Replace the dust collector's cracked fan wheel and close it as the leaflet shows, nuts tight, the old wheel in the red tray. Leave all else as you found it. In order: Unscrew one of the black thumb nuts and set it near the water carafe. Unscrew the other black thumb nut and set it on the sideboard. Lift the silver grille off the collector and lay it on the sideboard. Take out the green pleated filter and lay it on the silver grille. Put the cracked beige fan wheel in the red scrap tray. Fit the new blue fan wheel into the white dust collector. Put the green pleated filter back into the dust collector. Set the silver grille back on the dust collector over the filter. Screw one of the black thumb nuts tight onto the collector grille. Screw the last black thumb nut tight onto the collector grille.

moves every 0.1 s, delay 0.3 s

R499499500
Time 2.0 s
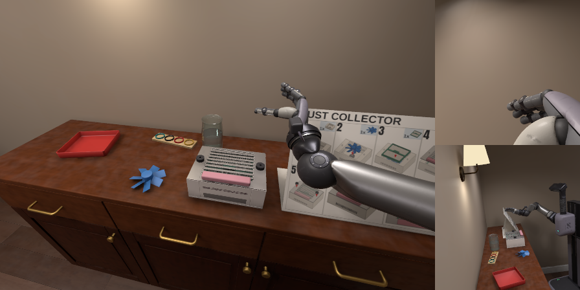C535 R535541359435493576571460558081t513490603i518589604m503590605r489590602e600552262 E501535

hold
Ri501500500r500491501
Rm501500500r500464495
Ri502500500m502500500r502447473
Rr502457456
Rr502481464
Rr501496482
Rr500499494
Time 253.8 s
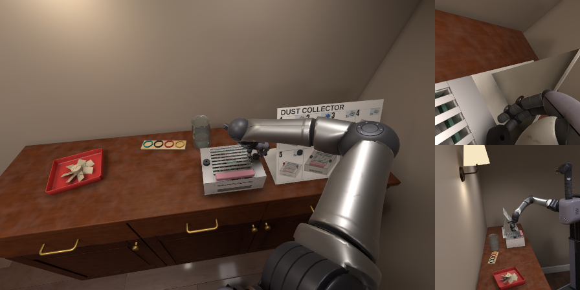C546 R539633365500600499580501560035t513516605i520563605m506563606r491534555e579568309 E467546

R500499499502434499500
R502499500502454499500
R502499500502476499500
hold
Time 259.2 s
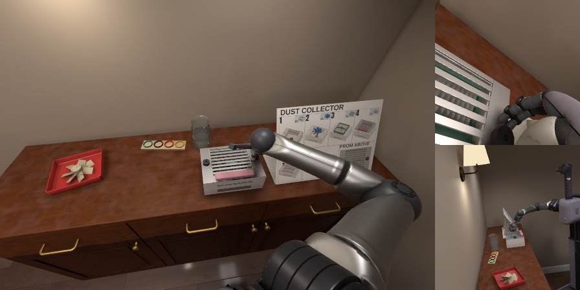C546 R537634365499600498521502598035t513516605i520563606m506563606r491534556e590588296 E467546

hold
R499500500
Rt500504500i500496500m500495500
Rt500505500i500494500m500494500
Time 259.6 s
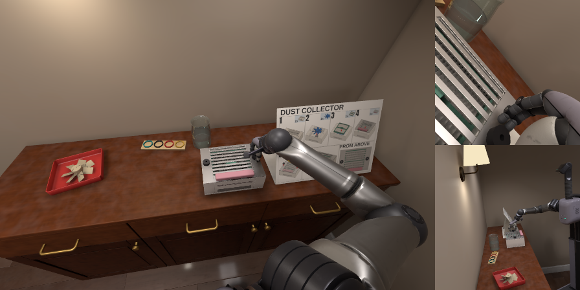C546 R538633365500600500488500599035t513516605i520563606m506563606r491534556e593596287 E467546

Rt499505500i500494500m500494500
R499499500500501499500t499504500i500494500m500494499
Rt500504500i500494500m500494499
Rt500502500i500494500m500499500
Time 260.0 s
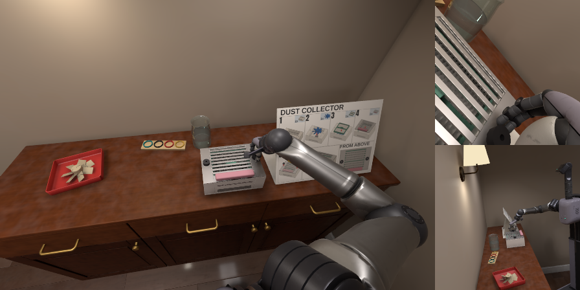C546 R538633366499600500488500599027t513519605i520559606m506559606r491534556e593596287 E467546

R499500499500501500500t500503499i500498499m499498499
Rt501510497i499496498m499495498r500500498
R499500499500504500500t501516495i499493497m499492496
R499500499499522500500t501512497i499494498m500493497r500500497
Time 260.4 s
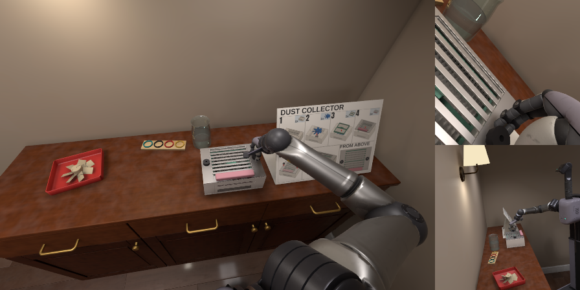C546 R538633366500600500489500599021t512521605i520554606m506556606r491534556e593596288 E467546

R499499499499545500500
R498499500500563500500t501512497r500500498
R499499499500570499500t502513496i499493498m500492497r500500498
R500499499501572499500t503515496i499492498m500490497r500500498
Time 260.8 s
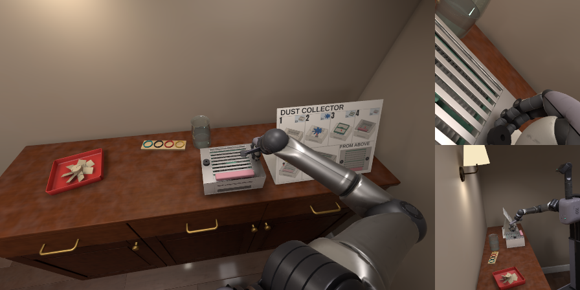C546 R538634366500600499512501599019t512523604i520553605m505555605r491534553e592592292 E467546

R501499499501573498500t503516496r500500498
R500499499500573498500r500501498
R499499499500572499500r500501498
R498499499500572500500t502517495r500501498
